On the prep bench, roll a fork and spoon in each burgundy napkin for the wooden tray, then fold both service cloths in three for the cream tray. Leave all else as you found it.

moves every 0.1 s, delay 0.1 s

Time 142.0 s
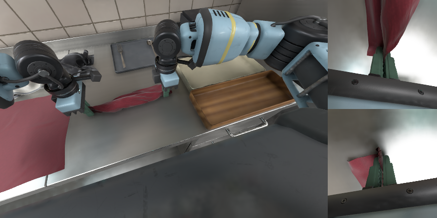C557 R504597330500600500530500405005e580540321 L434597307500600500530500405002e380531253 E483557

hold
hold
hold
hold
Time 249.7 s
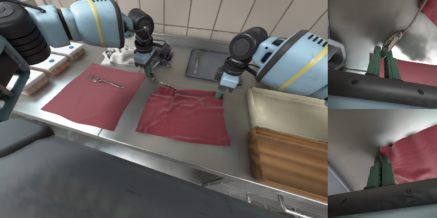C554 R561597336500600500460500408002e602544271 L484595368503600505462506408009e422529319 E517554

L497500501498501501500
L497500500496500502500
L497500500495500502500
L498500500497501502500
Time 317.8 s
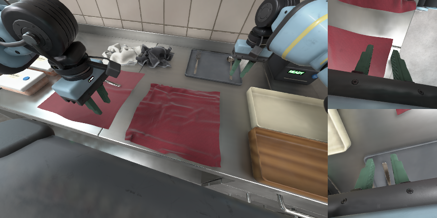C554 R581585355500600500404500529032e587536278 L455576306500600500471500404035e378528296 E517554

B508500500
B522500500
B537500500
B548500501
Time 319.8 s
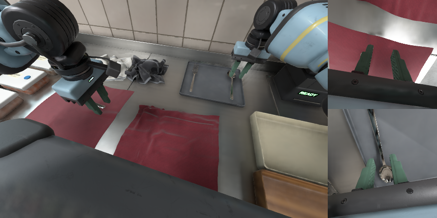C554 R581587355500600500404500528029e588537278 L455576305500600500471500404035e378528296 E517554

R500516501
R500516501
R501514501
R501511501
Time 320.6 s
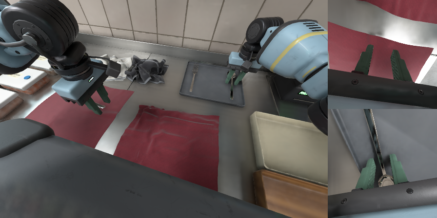C554 R582597356500600500404500528029e586542279 L455576305500600500471500404035e378528296 E517554

hold
R500500500
hold
hold
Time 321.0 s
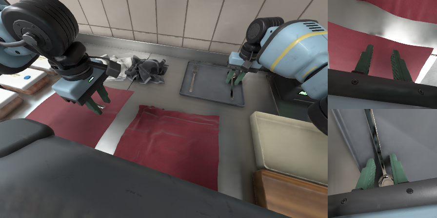C554 R582597356500600500404500528025e586542279 L455576305500600500471500404035e378528296 E517554

hold
hold
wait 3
R500495500
R500491500
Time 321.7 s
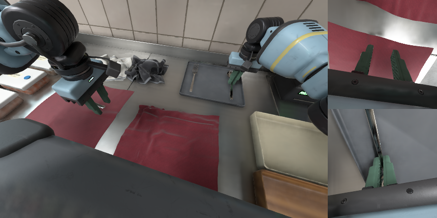C554 R582597356500600500404500528006e586542279 L455576305500600500471500404035e378528296 E517554

R500489499
R500489499
R500488499
R499488499
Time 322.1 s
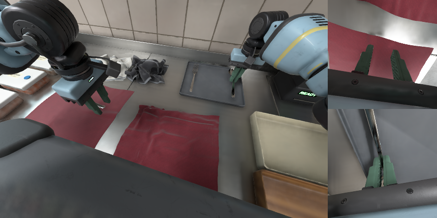C554 R582593355500600500404500528006e587540279 L455576305500600500471500404035e378528296 E517554

R499489498
R498491498500499500500
R498493497500495500500
R496494495500491500500
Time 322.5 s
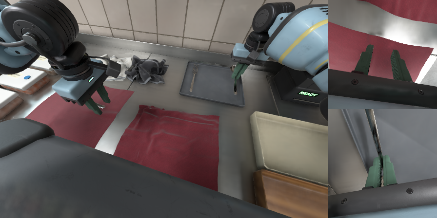C554 R581588355500600500404500528006e588538278 L455576305500600500471500404035e378528296 E517554

R492495492500488500500
R489495489500487500500e513496495
R484496486500486500500e515496492
R480496483500486500500
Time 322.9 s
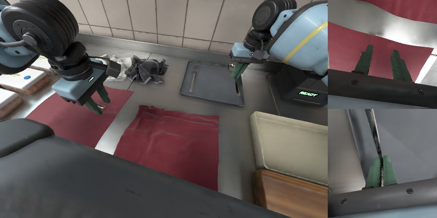C554 R578585352500600500401500511006e593537276 L455576305500600500471500404035e378528296 E517554

R477496480500486500500
R474496477500485500500
R472496476500485500500
R470497475499485500500
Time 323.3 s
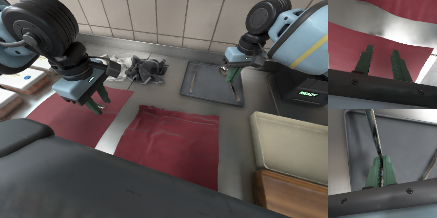C554 R569584344500600501400500492006e599537273 L455576306500600500471500404035e378528296 E517554

R468497473499484500500e504497497
R467498473500484500500e503498498
R469498474500485501500e501500500
R470499474499485501500e497500502
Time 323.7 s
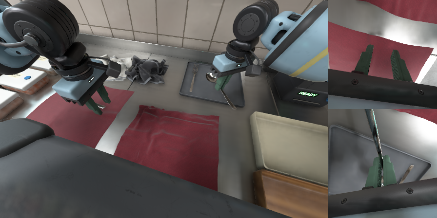C554 R554583332501600501406501465006e601536272 L455576306500600500471500404035e378528296 E517554

R470499475499483500500e496500502
R470501476500482500500e493499504
R469503474500483500500
R466503473500482500500
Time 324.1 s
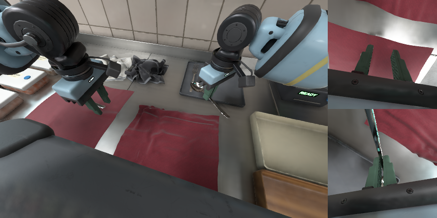C554 R542583322500600500416500445006e600536273 L455576306500600500471500404035e378528296 E517554

R465506472499482500500
R465506472500482500500
R468507474500482500500
R470507476500483500500
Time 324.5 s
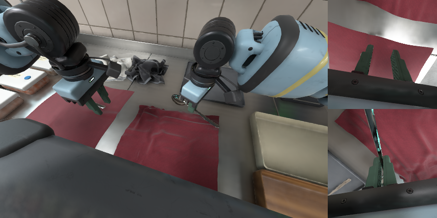C554 R527585310500600500434500425006e594538276 L455576306500600500471500404035e378528296 E517554

R474507479500484501500e484503507
R479508483500484501500e488501505
R485508488499484500500
R490507492500486500500
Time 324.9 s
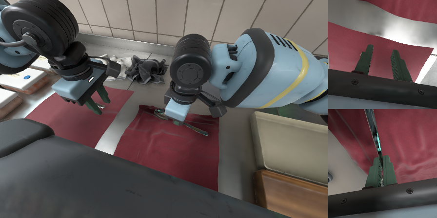C554 R514588300500600500456500410006e587539279 L455576305500600500471500404035e378528296 E517554

R495508495500491500500
R497508497
R498508499
R499508499
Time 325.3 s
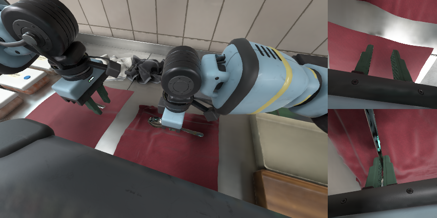C554 R510592297500600500473500404006e585541279 L455576305500600500471500404035e378528296 E517554

R500508500
R500508500
R500508500
R500507500
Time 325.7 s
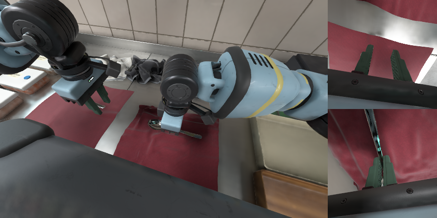C554 R510595297500600500473500404006e585543280 L455576305500600500471500404035e378528296 E517554

hold
hold
hold
R499499497500499500500
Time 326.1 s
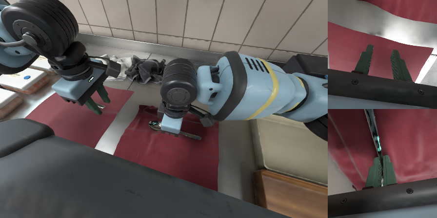C554 R510597296500600500472500404006e585544279 L455576305500600500471500404035e378528296 E517554

R499499495500498500500
R499500495500497500500
R499502495500498500510
R499502497500499500506
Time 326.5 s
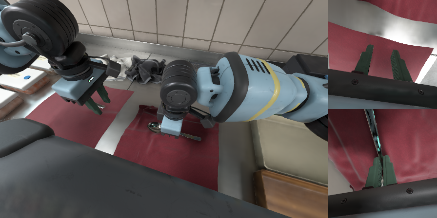C554 R509597295500600500475500403006e585544279 L455576305500600500471500404035e378528296 E517554

R499501499500500500507
R500500500500500500500
R500500500
hold
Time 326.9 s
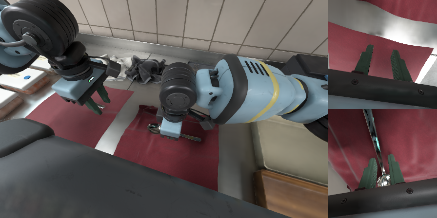C554 R509597294500600500476500403022e584544280 L455576305500600500471500404035e378528296 E517554

R500500500500500500506
hold
hold
hold
R500495500
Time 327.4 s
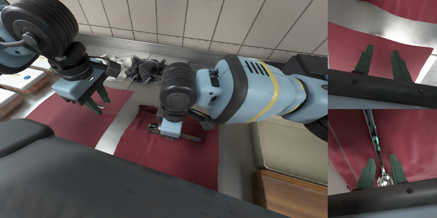C554 R509597294500600500476500403028e584544280 L455576305500600500471500404035e378528296 E517554

R500489500
R500486500
R500486500
R500487500
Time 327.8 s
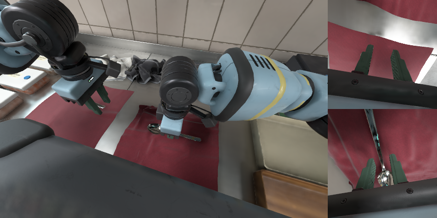C554 R509593294500600500476500403028e584542280 L455576305500600500471500404035e378528296 E517554

R500487500
R500489500500503500500
R501491501500507501500
R503493506501511501500
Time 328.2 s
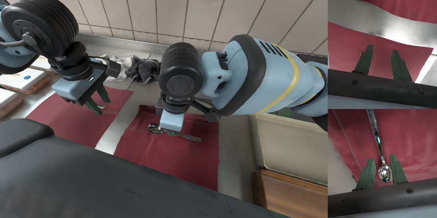C554 R509588294500600500474500403028e584540280 L455576305500600500471500404035e378528296 E517554

R505494511501514501500
R507494516501516502500e507493497
R509494520501517502500e508495497
R512495525502518502500e508498497
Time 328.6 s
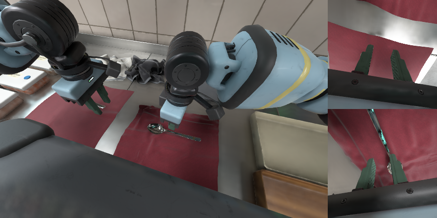C554 R511585299498600502455501411028e586538279 L455576306500600500471500404035e378528296 E517554

R513496528502518502500e507497497
R514495532501518502500e504496498
R516496534501518502500
R516497534502518502500
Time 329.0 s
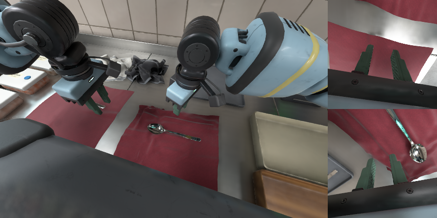C554 R516583309496600505435501424028e589536278 L455576306500600500471500404035e378528296 E517554

R515498534502518501500
R513498532502518501500
R511499530502518502500
R511500529502518502500
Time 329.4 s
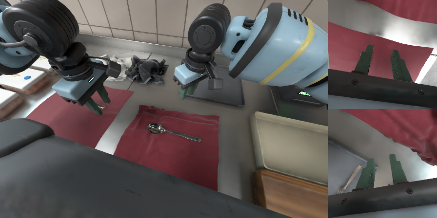C554 R524582326496600508414501448028e589537278 L455576306500600500471500404035e378528296 E517554

R510501527502517501500
R509501526503516500500
R509502526503516500500e490496504
R509502525502516500500
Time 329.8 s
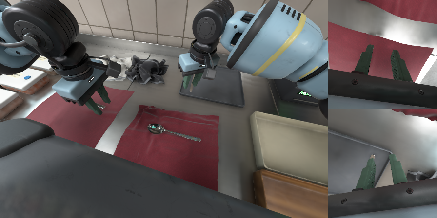C554 R529582338497599513404500473028e586537279 L455576306500600500471500404035e378528296 E517554

R508502524503515500500
R508504523503514500500
R508504522502514500500
R507504522502513500500
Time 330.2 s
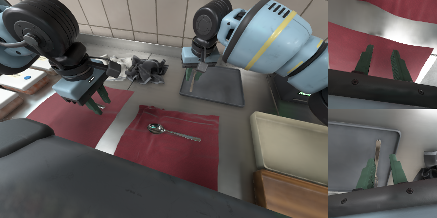C554 R533583349500599516400501496028e581537281 L455576306500600500471500404035e378528296 E517554

R506504520502512500500
R506504518502511500500
R505504517502510500500
R504504516502509500500
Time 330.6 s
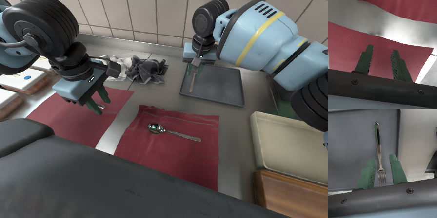C554 R536585358504598518401501515028e574537282 L455576306500600500471500404035e378528296 E517554

R504503514502508500500
R502502508501505500500
hold
hold
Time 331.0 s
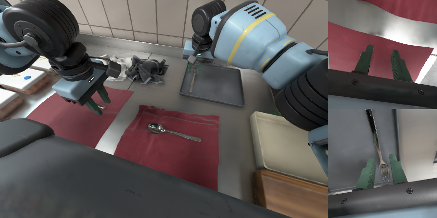C554 R537587363506598520404500526028e568538283 L455576306500600500471500404035e378528296 E517554

hold
hold
R502506501
R504511502500501500500
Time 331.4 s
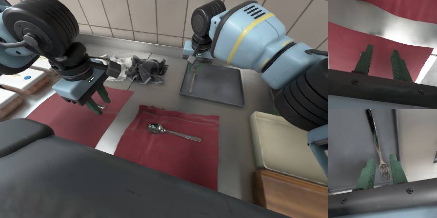C554 R537587363506598520404500526028e568538283 L455576306500600500471500404035e378528296 E517554

R504515502
R503515503
R503514503500501500500
R502511502
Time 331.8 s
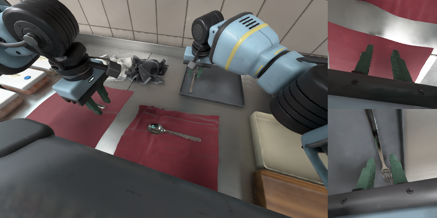C554 R539593364506598520404500528028e568541283 L455576306500600500471500404035e378528296 E517554

R500509502
R500507501
hold
hold
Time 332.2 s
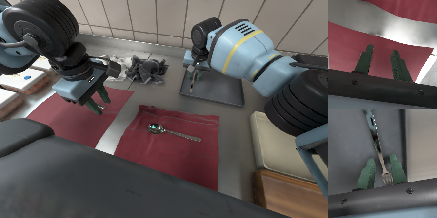C554 R539597365506598520404501528028e567543283 L455576306500600500471500404035e378528296 E517554

hold
R500500501500500500472
hold
R499500500
hold
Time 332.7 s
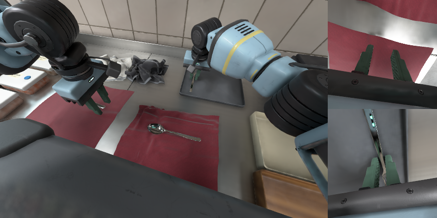C554 R539597365506598520404501528008e567544283 L455576306500600500471500404035e378528296 E517554

hold
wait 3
R500496500
R500492499
R500489499e503491499
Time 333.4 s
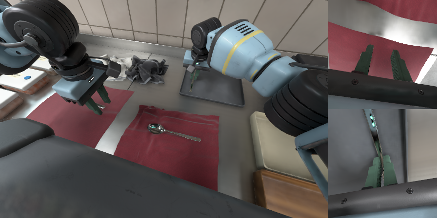C554 R539596365506598520404501528007e567543283 L455576306500600500471500404035e378528296 E517554

R500489499
R500488498
R499489497
R499490496
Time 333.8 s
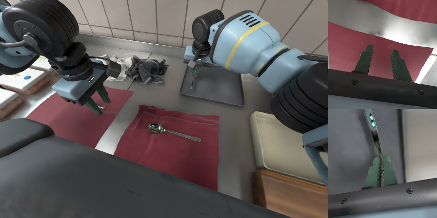C554 R539591364506598520404500528007e568540283 L455576306500600500471500404035e378528296 E517554

R499491496
R498492495500497500500
R498494494500493500500
R497495492500490500500
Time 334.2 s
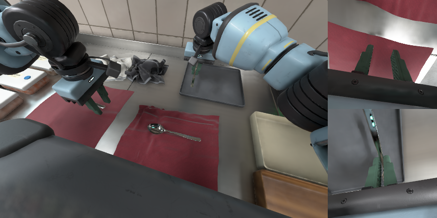C554 R538587362506598520404500526007e570538283 L455576306500600500471500404035e378528296 E517554

R496495489500488500500
R494495486500487500500
R494496484500487500500
R493497482500486500500e518497495
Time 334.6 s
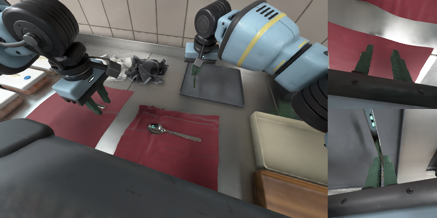C554 R537585358502598521400500509007e577538282 L455576306500600500471500404035e378528296 E517554

R492497480500486500500
R492496477500486500500
R491495476499485500500
R490498475499485500500
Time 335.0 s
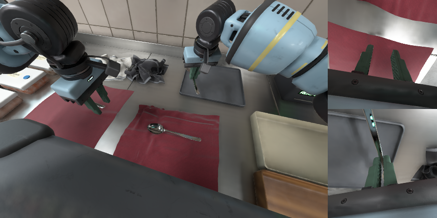C554 R533583349498598521401501488007e585536279 L455575305500600500471500404035e378528295 E517554

R489498474500486500500
R489498473500486500500
R490498473500485500500e511499495
R490499474499484500500e510499495
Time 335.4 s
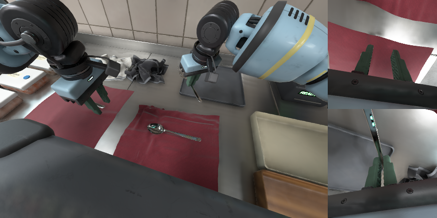C554 R528582337493598520406501465007e590537277 L455576305500600500471500404035e378528295 E517554

R489500474499484500500e508500496
R488502473500484500500e507502497
R488501471500482500500
R487502468499482500500
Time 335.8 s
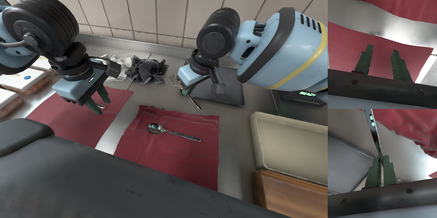C554 R523582326489598518418501443007e594537275 L455576305500600500471500404035e378528296 E517554

R486503466500482500500
R485504466500482500500
R486504467500482500500
R487505469499483500500e500502500
